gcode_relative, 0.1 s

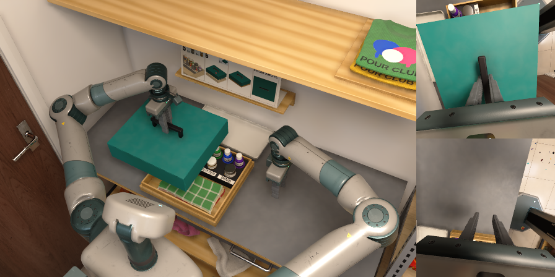R 557 -92 188, 0 0 -100, -99 -12 0, 40. L 536 382 220, 0 0 -100, -99 -12 0, 18. Base. Camera -155 -443 1404, 48 43 -77, 61 -79 -7

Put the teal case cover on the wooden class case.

T2 G91 G1 X-0.1 Y-15.2 Z0.0 A0.0 B0.0 C0.0 S0.0
